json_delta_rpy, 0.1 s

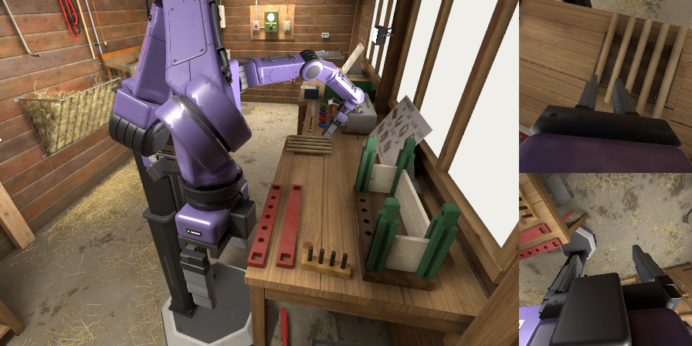R 367 -459 328, 0 0 -100, 0 -100 0, 94. L 387 573 91, -46 -34 -82, -29 93 -22, 30. Base. Camera 505 -679 638, -30 80 -53, 94 34 -2

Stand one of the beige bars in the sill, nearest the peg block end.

{"left": {"position": {"x": -8.0, "y": 6.5, "z": -0.8}, "rotation": {"roll": 1.8, "pitch": 0.8, "yaw": -1.4}}}
